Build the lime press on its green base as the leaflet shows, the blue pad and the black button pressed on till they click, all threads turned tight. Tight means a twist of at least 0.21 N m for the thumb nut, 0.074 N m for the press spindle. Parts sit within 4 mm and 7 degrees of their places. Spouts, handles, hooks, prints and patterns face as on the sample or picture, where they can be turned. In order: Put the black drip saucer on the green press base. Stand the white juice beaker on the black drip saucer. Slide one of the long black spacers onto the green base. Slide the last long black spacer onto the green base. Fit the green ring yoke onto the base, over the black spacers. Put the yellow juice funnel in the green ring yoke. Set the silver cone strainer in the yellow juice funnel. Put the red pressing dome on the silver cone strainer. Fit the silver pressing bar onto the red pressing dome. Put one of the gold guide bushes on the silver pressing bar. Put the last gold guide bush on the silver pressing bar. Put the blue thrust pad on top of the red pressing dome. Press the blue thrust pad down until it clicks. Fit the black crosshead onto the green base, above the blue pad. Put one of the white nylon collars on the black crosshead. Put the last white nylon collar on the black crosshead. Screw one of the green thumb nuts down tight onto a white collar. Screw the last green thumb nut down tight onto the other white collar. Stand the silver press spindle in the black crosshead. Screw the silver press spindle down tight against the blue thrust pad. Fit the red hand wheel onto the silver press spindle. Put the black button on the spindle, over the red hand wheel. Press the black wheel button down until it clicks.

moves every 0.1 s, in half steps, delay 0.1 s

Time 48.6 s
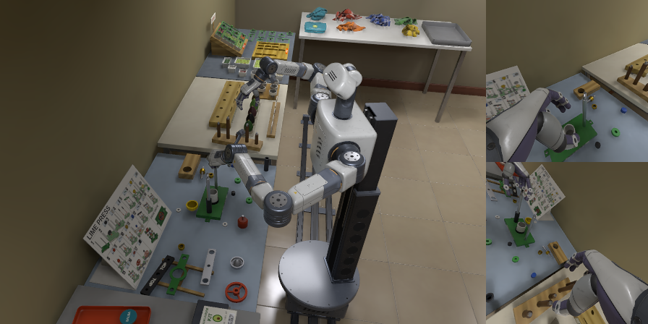C538 R513747681500600500407500464069t515505624i523588625m507589625r490540566l479539559e605724726 L485767590515587546593503464052t515486624i523420626m506420625r490459566l479461560e535732483

L563548580507512495500
L563548580507512495500
L561548580506512497500e486542549
L563548580506510497500e487542555
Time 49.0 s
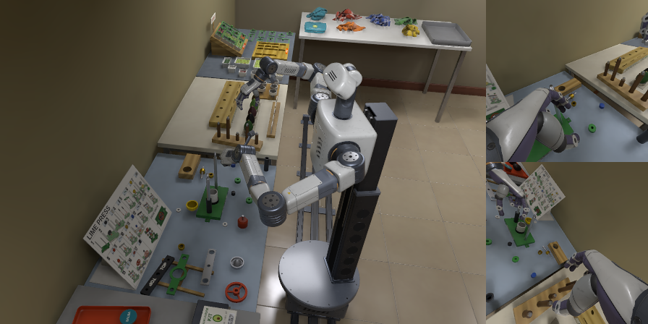C538 R513747681500600500407500464069t515505624i523588625m507589625r490540566l479539559e605724726 L497776604521585548590502457052t515486624i523420626m506420625r490459566l479461560e532741492

L563546580507510495500
L565546581507510495500
L563544580507510495500
L563544580507510495500
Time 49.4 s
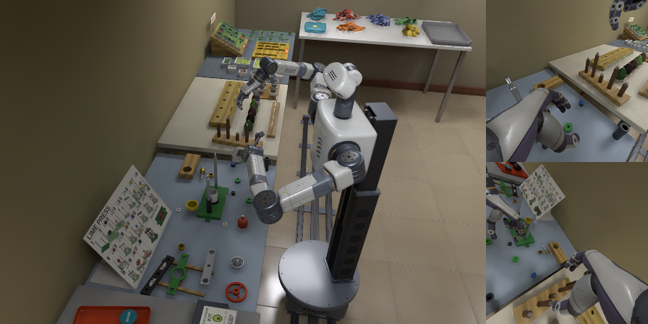C538 R513747681500600500407500464069t515505624i523588625m507589625r490540566l479539559e605723726 L512787624529581550586501449052t515486624i523420626m506420625r490459566l479461560e529751504

L562544582507510495500
L564544583507508495500e509548570
L565544581507508495500e513544570
L563542578507508495500e518544569
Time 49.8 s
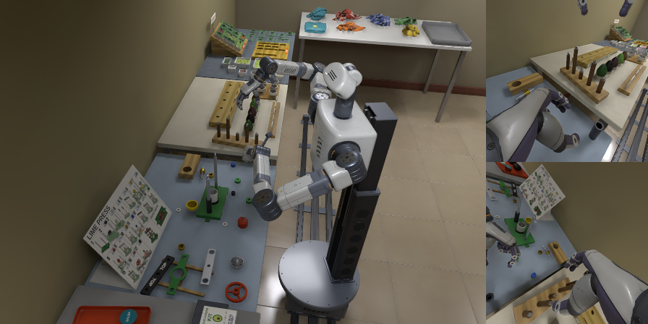C538 R513747681500600500407500464069t515505624i523588625m507589625r490540566l479539559e605723726 L526796641536578552582500443052t515486624i523420626m506420625r490459566l479461560e531762518

L554536567504508497500e525546562
L540528551504506499500e532550548
L523516529e525538527
Le511516509
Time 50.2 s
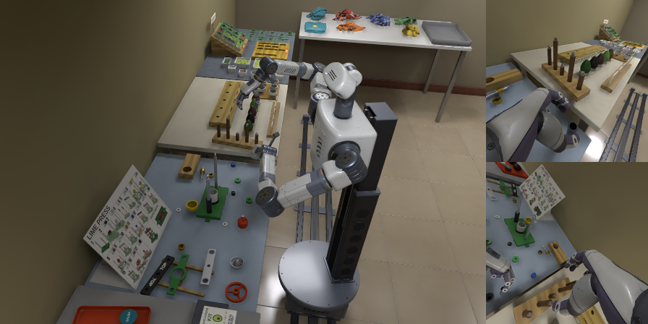C538 R513747681500600500407500464069t515505624i523588625m507589625r490540566l479539559e605723726 L537804655541575552579500438052t515486624i523420626m506420625r490459566l479461560e536771531

hold
hold
hold
hold
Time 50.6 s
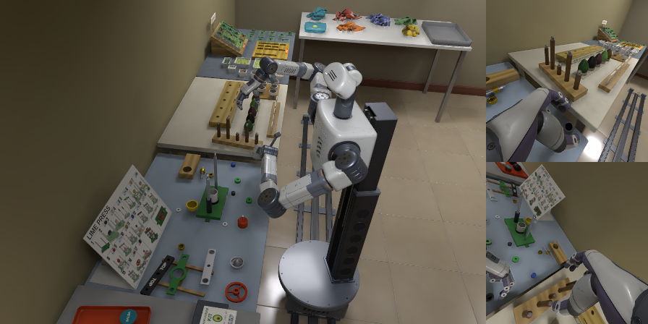C538 R513747681500600500407500464069t515505624i523588625m507589625r490540566l479539559e605723726 L538804656541575553579500438052t515486624i523420626m506420625r490459566l479461560e537773532

L502520498500500498500t500495500i500505500m500505500
L504538499
L504542499t500495500i500505500m500505500
L500532498t500496500i500506500m500505500
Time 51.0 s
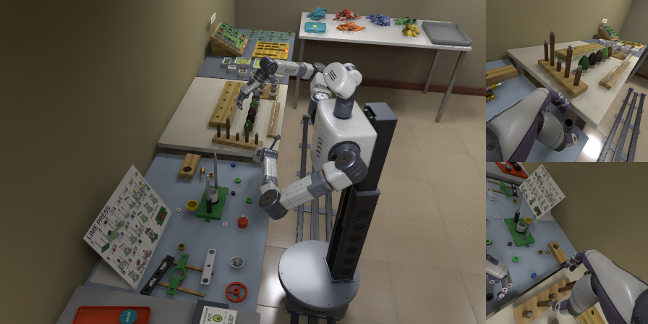C538 R513747681500600500407500464069t515505624i523588625m507589625r490540566l479539559e605723726 L539809656542574553579500438043t515482624i523424626m506424625r490459566l479461560e538775532

L500526500t500496500i500506500m500505500
L500522500t500496500i500506500m500505500e514516500
L500514500t500496500i500506500m500505500e512514501
Lt500496500i500506500m500505500
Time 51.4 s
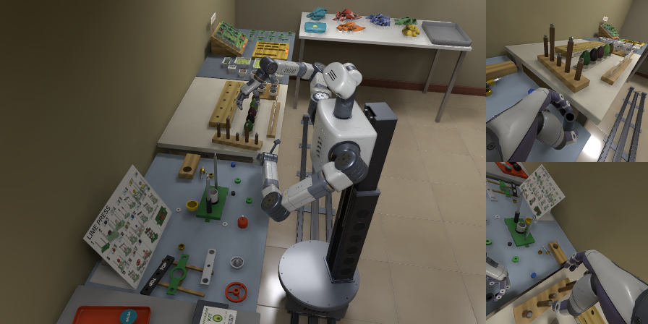C538 R513747681500600500407500464069t515505624i523588625m507589625r490540566l479539559e605723726 L539815656542574553579500438033t515478624i523431626m506430625r490459566l479461560e541778532

Lt500496500i500506500m500505500
Lt500496500i500506500m500505500
Lt500495500i500506500m500505500
Lt499500500i500507500m500505500
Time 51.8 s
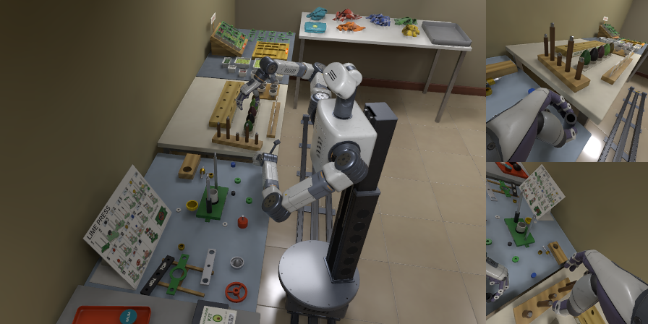C538 R513747681500600500407500464069t515505624i523588625m507589625r490540566l479539559e605723726 L539815656541574553579500438022t515474625i523438626m506436626r490459566l479461560e542779532

Lt500492498i500504498m500503498r500500499
Lt502478493i498509496m499508496r500500497l500500498
Lt504465486i497513493m499513493
Lt504465485i497516493m499515493r500500497l501500497
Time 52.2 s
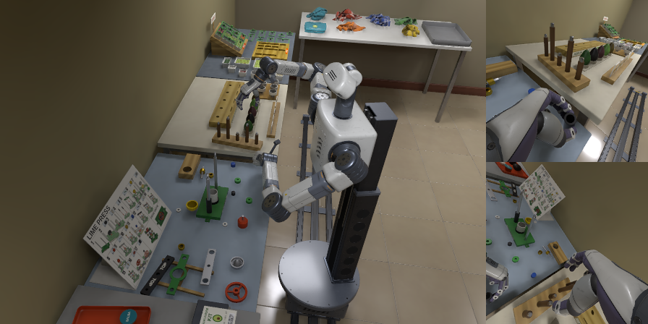C538 R513747681500600500407500464069t515505624i523588625m507589625r490540566l479539559e605723726 L539815656541574553579500438019t515472624i524440625m506438625r490459564l479461558e542779532

Lt504466486i497518493m499516493r500500497
Lt504468487i497519493r500500497l501499497
L500498500r500500497
L500484500r500500497l500500498
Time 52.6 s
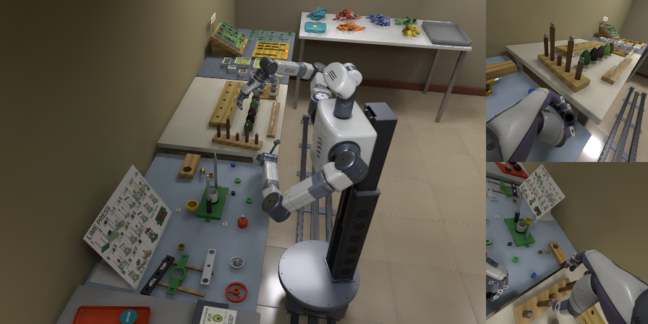C538 R513747681500600500407500464069t515505624i523588625m507589625r490540566l479539559e605723726 L539815656541574553579500438017t515471624i523439625m505438625r490459561l479460555e542779532

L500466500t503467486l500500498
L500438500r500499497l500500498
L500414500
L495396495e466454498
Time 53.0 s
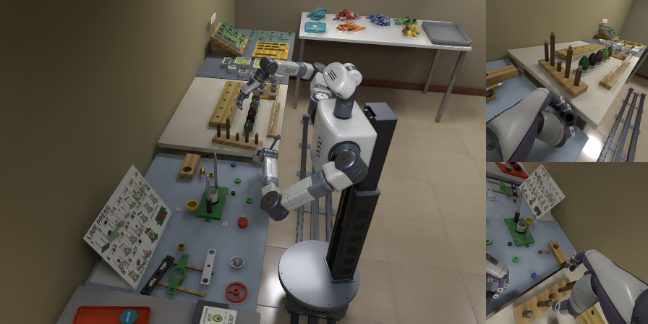C538 R513747681500600500407500464069t515505624i523588625m507589625r490540566l479539559e605723726 L539806656541574553579500438017t516471624i523439626m504438625r490459558l479460553e540777532

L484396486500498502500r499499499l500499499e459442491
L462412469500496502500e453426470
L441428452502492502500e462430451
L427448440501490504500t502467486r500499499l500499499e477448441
